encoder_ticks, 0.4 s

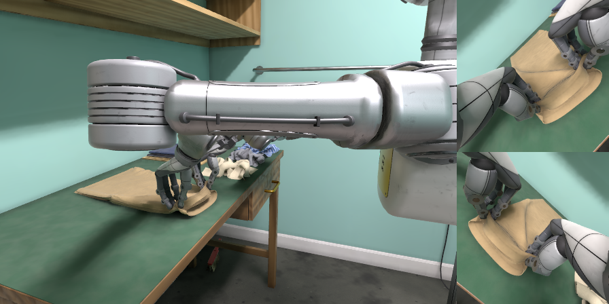R joints 60 44 -66 123 34 -85 77, 610 -70 841, 3 0 -100, 98 19 3, 1, tips 16 35 133, 25 52 135, 7 53 136, -11 52 132. L joints 82 51 -80 106 -124 63 -111, 617 69 842, 1 0 -100, -98 22 -1, 2, tips 16 -38 134, 26 -55 136, 10 -57 136, -11 -51 131. Torso joints 610. Base. Camera 178 702 1171, 40 -88 -25, -91 -41 -1
2726,2544,1292,3448,2434,1078,2919,1,16,35,133,25,52,135,7,53,136,-11,52,132,2984,2630,1138,3249,633,2768,790,2,16,-38,134,26,-55,136,10,-57,136,-11,-51,131,610,0,0,2048

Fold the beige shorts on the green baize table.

2751,2549,1315,3460,2487,1052,2915,0,21,76,113,17,28,122,5,38,128,-11,52,132,3005,2642,1149,3259,666,2783,778,0,22,-83,110,18,-27,122,5,-41,128,-11,-52,131,610,0,0,2048
